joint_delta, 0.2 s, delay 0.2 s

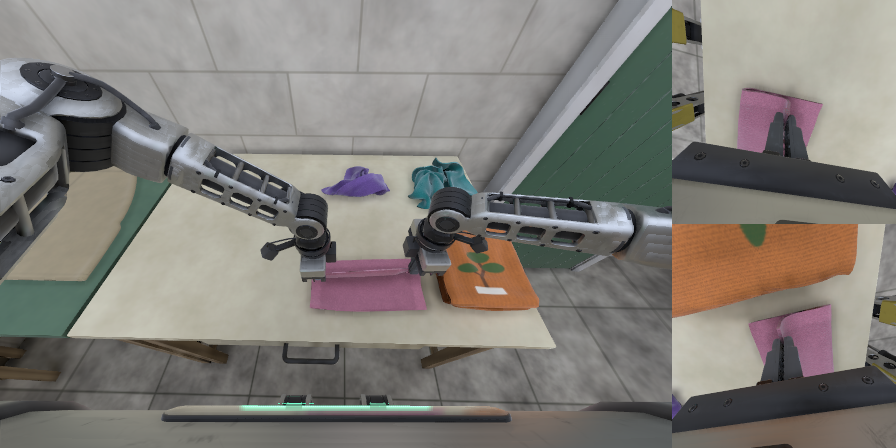R joints 64 50 -93 113 65 -76 -24, 364 -188 847, 0 1 -100, -100 -2 0, 3. L joints 92 14 -127 104 83 -54 3, 353 44 840, -1 -1 -100, 100 2 -1, 4. Torso joints 470. Base. Head 0 52. Camera 115 0 1336, 62 0 -79, 0 -100 0

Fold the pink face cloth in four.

R479462494410490534460497 L458488494423502513451496 B500500500
